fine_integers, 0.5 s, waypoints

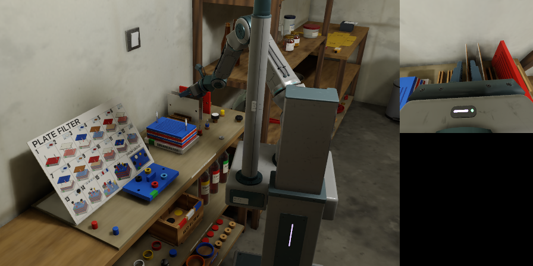R 498 536 147, 25 83 -50, 96 -28 0, 18. Base. Camera -1087 77 833, 85 20 -48, 23 -97 0
49756,53605,14733,-18435,-13766,-10652,1847,0,0,0

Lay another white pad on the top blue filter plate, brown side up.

49762,53496,12839,-18391,-13687,-10649,1847,0,1,-3
